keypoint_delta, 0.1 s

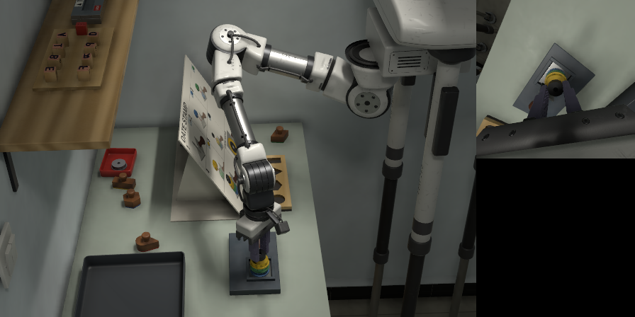R 15 1268 1317, 1 100 -1, -64 0 -77, 26. Base. Camera 1351, -2 60 80, 100 3 0

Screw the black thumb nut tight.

R500500500515500501485500500
